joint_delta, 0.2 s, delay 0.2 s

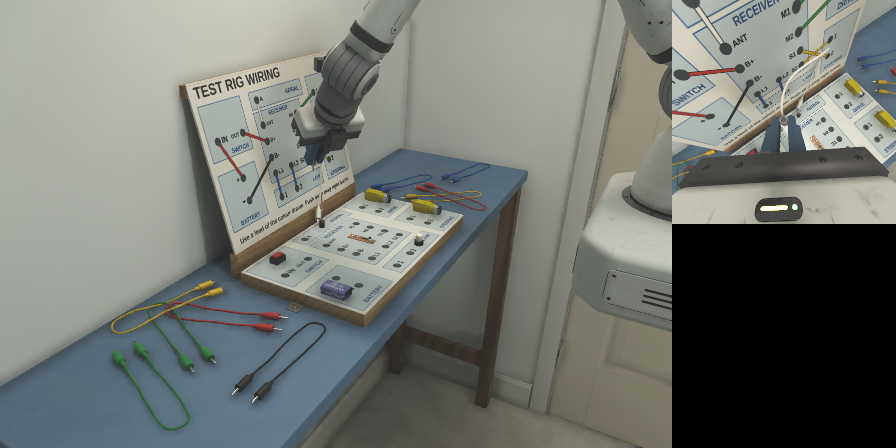R joints -19 36 112 -79 29 121, 644 91 1017, 52 -32 -79, -52 -85 0, 10. Torso joints 613. Base. Camera 91 908 1346, 48 -77 -43, -85 -53 0

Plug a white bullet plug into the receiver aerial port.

R490624474289507729490 B500500500
